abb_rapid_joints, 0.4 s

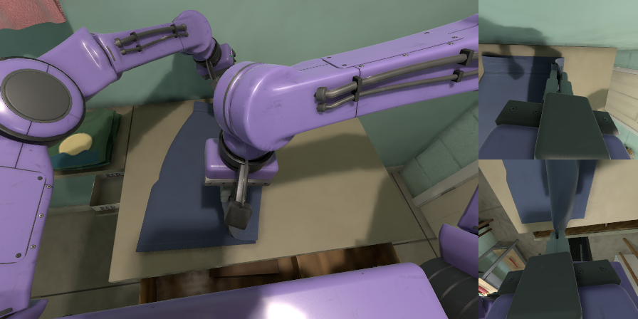R joints 127 35 83 132 -34 -84 120, 285 -14 1028, 1 19 -98, -5 -98 -19, 4. L joints 113 -4 42 51 -9 -50 33, 676 -66 948, 28 -45 -85, -20 -89 41, 8. Torso joints 699. Base. Head -8 58. Camera 118 -10 1400, 53 -7 -85, -14 -99 0
T_ROB_R: MoveAbsJ [127.4,34.9,83.2,132.0,-34.1,-83.6,119.9], vmax, fine, tool0;
T_ROB_R: g_MoveTo 3.9;
T_ROB_L: MoveAbsJ [112.5,-4.2,42.1,50.9,-9.2,-50.2,32.7], vmax, fine, tool0;
T_ROB_L: g_MoveTo 8.2;
Set_torso [699.0];
Set_base [0.0,0.0,0.0];
Set_head [-7.9,57.9];

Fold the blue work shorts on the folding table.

T_ROB_R: MoveAbsJ [124.4,23.4,80.4,127.1,-40.4,-79.6,123.3], vmax, fine, tool0;
T_ROB_R: g_MoveTo 0.0;
T_ROB_L: MoveAbsJ [109.8,2.4,44.8,55.3,-9.5,-45.7,24.7], vmax, fine, tool0;
T_ROB_L: g_MoveTo 4.0;
